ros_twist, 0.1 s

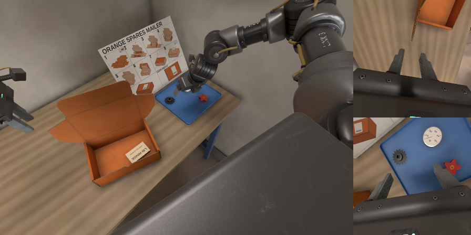R 560 -368 112, 43 5 -90, -8 -99 -9, 92. L 568 183 273, -1 -9 -100, -100 9 0, 35. Base. Camera 111 -39 686, 49 -30 -82, -53 -85 0

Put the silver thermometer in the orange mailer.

right_twist: {linear: {x: 0.143, y: -0.131, z: -0.002}, angular: {x: -0.11, y: -0.27, z: 0.67}}
right_gripper: {position: 0.092}
left_twist: {linear: {x: 0.000, y: 0.000, z: 0.000}, angular: {x: 0.00, y: 0.00, z: 0.00}}
left_gripper: {position: 0.035}
cmd_vel: {linear: {x: 0.000, y: 0.000}, angular: {z: 0.00}}
